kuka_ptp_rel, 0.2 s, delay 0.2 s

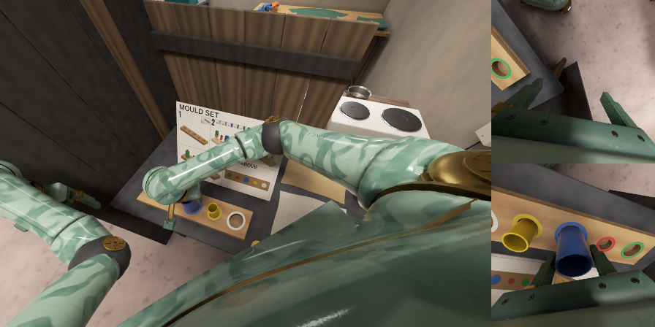R joints 68 4 -97 90 82 -105 142, 408 36 85, 24 -7 -97, 30 96 1, 62. L joints 44 -10 35 86 90 147 84, 496 355 131, 0 0 -100, 0 100 0, 110. Torso joints 381. Base. Head -28 55. Camera 115 -33 626, 50 -26 -82, -46 -89 0

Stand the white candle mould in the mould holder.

R: PTP_REL {A1 1.17, A2 0.40, A3 0.26, A4 2.27, A5 1.54, A6 -1.60, A7 1.98}
R: GRIP(80.2)
L: PTP_REL {A1 0.02, A2 0.03, A3 -0.03, A4 -0.11, A5 0.09, A6 -0.08, A7 0.13}
